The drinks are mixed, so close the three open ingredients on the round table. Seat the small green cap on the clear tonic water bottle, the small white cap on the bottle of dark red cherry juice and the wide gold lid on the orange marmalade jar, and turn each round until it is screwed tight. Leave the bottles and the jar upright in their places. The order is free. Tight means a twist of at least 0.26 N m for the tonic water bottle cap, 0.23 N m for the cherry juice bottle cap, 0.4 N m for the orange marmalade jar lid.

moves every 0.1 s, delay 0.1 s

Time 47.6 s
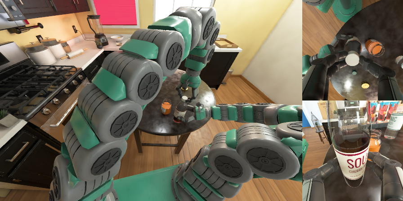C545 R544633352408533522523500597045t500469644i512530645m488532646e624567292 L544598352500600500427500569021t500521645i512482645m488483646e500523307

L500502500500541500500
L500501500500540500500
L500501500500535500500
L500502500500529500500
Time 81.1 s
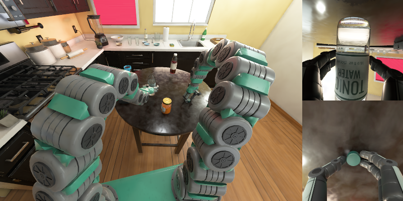C544 R575647400500600500408500460029t500477645i512524646m488523646e571539350 L499632425529534589405500531063t500541646i512461647m488459647e471556329

Rt500505500i500496501m500495500 Lt500495500i500505500m500505500
Rt500500499m500501500 Lt500495500i500505500m500505500
Rt500507497i500496498m500495498 Lt500499500i500499500m500505500
Rt500521491i500486494m500485494 Li500499500m500506500
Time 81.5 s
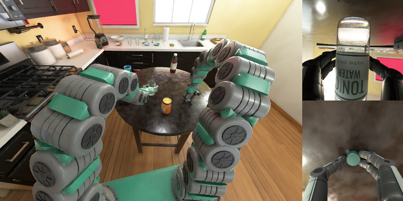C544 R575647400500600500408500460026t500478646i512521647m488521647e571539350 L499632425529534589405500531055t500536646i512464647m488465647e471556329

Rt500532484i500477490m500475490 Lt500501500m500506500
Rt500533482i500475489m500474489 Lt500493499i500505499m500505499
Ri500474489m500474489 Lt500478494i500516497m500515496
L500500500t500466488i500526493m500525492
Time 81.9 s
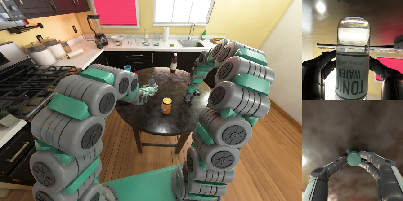C544 R575647400500600500408500460021t500482644i512521646m488519646e571539350 L499632425529534589405500531052t500535645i512464646m488468647e471556329

Rt500531483 Lt500464486i500528493m500528491
Lt500466486i500530491m500530490
Lt500468487i500530491m500530490
hold
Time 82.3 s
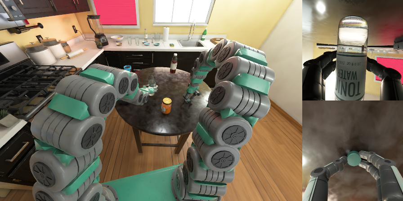C544 R575647400500600500408500460021t500482644i512521646m488519646e571539350 L499633425529534589405500531041t500528643i512468646m488471646e471556329

hold
R500496500 L500498500
R499491500e494495499 L500495500
R495483501500498500500 L500491499
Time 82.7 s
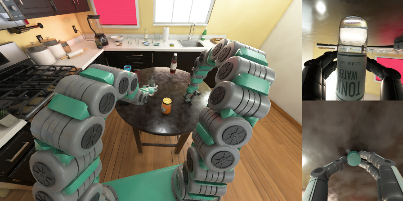C545 R575646400500600500408500460021t500482644i512521646m488519646e571539349 L499632425529534589405500531040t500528643i512469646m488472646e471556329

R489476501499496500500 L500489496
R479469502499494500500 L501488489500501500500
R470464503500491500500 L501487481
R462461504500488500500 L501490472500502500500
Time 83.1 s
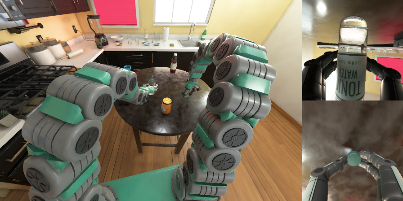C545 R569636401500600500411500454021t500482644i512521646m488519646e567534347 L500628422530534589405500531040t500528643i512469646m488472646e471553326

R457460505500487500500 L502494466500502500500
R455461506500486500500 L502500467500502500500e497493480
R454462505499486500500 L502504470499502500500e497497485
R454462506499486500500 L501507478
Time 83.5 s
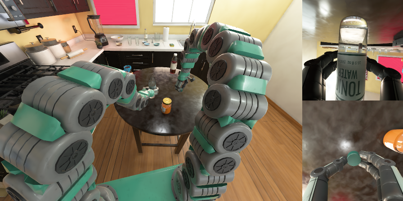C544 R552619403501600500421501438021t500482644i512521646m488519646e555526344 L500627409532534589406500534040t500528643i512469646m488472646e471549317

R454462505499486500500 L501508486500501500500
R454462505500486501500 L501510493
R453461506500486501500 L500509497
R454462505499486500500 L500506500
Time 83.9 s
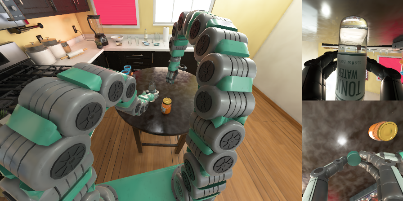C544 R533603405500600500435500424021t500482644i512521646m488519646e543521343 L501631404533534588406500535040t500528643i512469646m488472646e472550314

R453463505499486500500 L500503500
R454464506500486500500
R453469506500487500500i500473488 L500500500
R452483506499488500500
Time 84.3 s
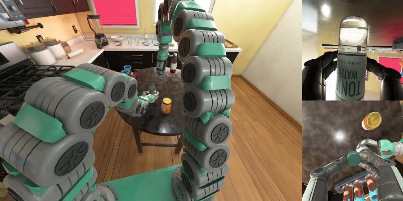C544 R514587407501600500451500413021t500482644i512521646m488519646e529518345 L501632404533534588406500535040t500528643i512469646m488472646e472551315

R451496506500489501500
R455508506500491501500
R461515505500494500500
R471514504500496500500
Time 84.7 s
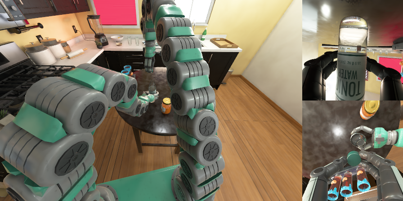C544 R495586409501600500464500407021t500482644i512521646m488519646e516522350 L501632404533534588406500535040t500528643i512469646m488472646e472552315

R482509502
R492505501500499501500
hold
hold
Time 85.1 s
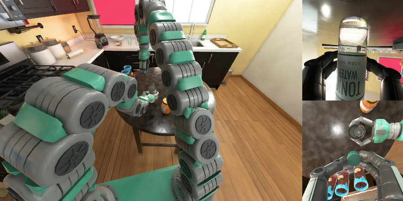C544 R488589410501600500467500406021t500482644i512521646m488519646e510525352 L501632404533534588406500535040t500528643i512469646m488472646e472552315

hold
R504501497
R509502494
R517503489
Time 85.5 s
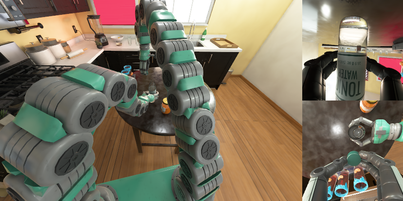C545 R489590409500600500467500406021t500482644i512521646m488519646e511525352 L501632404533534588406500535040t500528643i512469646m488472646e472552315

R523504484 Lt500470488
R524505483t500530484
R520507486500500500500
R513506491
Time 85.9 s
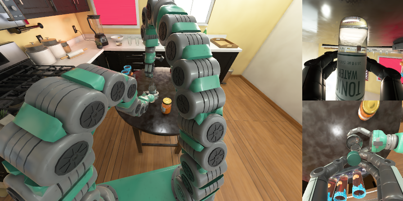C544 R498592403500600500467500406021t500482644i512521646m488519646e518520345 L501632404533534588406500535040t500528643i512469646m488472646e472552315

R506506496
hold
hold
R500500500
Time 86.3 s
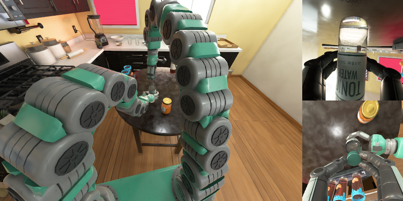C544 R500593401500600500467500406021t500482644i512521646m488519646e521519342 L501632404533534588406500535040t500528643i512469646m488472646e472551315

hold
hold
R500502500
R500505500
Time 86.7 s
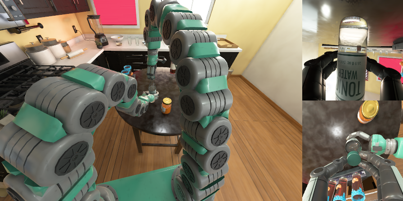C544 R500593401500600500467500406021t500482644i512521646m488519646e520519342 L501632404533534588406500535040t500528643i512469646m488472646e472552315

R501506500
R501506499
R500500500
hold
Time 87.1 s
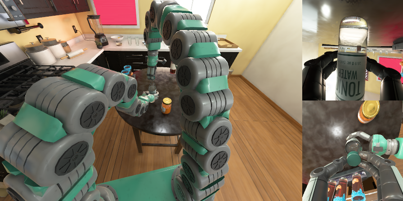C544 R500595401500600500467500406021t500482644i512520645m488519645e521519342 L501632404533534588406500535040t500528643i512469646m488472646e472552315

hold
hold
hold
hold
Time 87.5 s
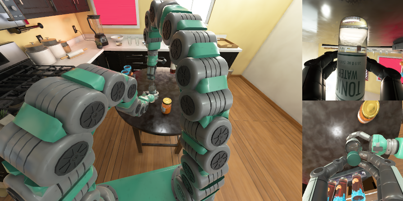C544 R500594401500600500467500406021t500482644i512521645m488519646e521519342 L501632404533534588406500535040t500528643i512469646m488472646e472551315

R500502499
R500503499500503500500
R501503500500522500500
R502502500500543500500 Lt500470489
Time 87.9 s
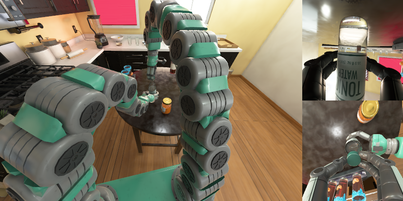C544 R500595401500600500463500407021t500482644i512521645m488519646e521519342 L501632404533534588406500535040t500528643i512469646m488472646e472551315

R502502500500554499500
R501502499500549499500
R500502500500512500500
R499500500500471500500
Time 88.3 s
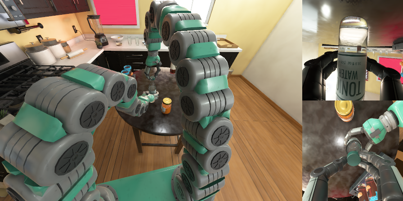C545 R501595401500600500414500449021t500482644i512521645m488519646e520519342 L501632404533534588406500535040t500528644i512469646m488473646e472552315

R499500500500449500500
R499500500500448500500
R499500500500466500500
hold
